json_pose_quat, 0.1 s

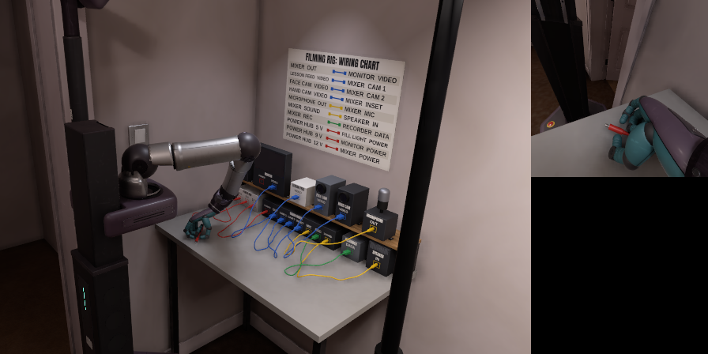R 323 58 2, -30 -28 -91, -68 73 0, 11, tips 18 28 107, 18 65 108, 6 44 74, -10 40 66, -22 39 60. Base. Camera -597 -1245 858, 66 67 -34, 72 -69 5
{"arm": {"position": [0.323, 0.058, 0.002], "rotation": [0.195, 0.358, -0.910, 0.078], "gripper": 0.011, "thumb": [0.018, 0.028, 0.107], "index": [0.018, 0.065, 0.108], "middle": [0.006, 0.044, 0.074], "ring": [-0.010, 0.040, 0.066], "little": [-0.022, 0.039, 0.060]}, "base": [0.000, 0.000, 0.000]}

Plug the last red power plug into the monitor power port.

{"arm": {"position": [0.322, 0.058, -0.004], "rotation": [0.193, 0.358, -0.910, 0.077], "gripper": 0.012, "thumb": [0.017, 0.028, 0.107], "index": [0.017, 0.066, 0.108], "ring": [-0.010, 0.040, 0.067], "little": [-0.021, 0.038, 0.059]}}
